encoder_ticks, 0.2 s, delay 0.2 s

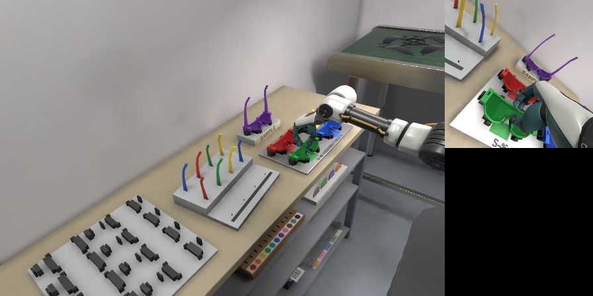R joints 18 37 76 36 -60 -3, 515 -498 51, 0 0 -100, 99 -11 0, 15, tips 17 33 124, 24 63 126, 7 63 125, -10 40 66, -21 39 60. Torso joints 433. Base. Camera 172 405 697, 51 -65 -56, -82 -57 -9
2258,2466,2915,2462,1366,2018,15,17,33,124,24,63,126,7,63,125,-10,40,66,-21,39,60,433,0,0,2048

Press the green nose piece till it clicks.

2254,2461,2911,2458,1371,2019,21,12,28,125,24,63,126,7,64,125,-10,40,65,-21,39,60,432,0,0,2048
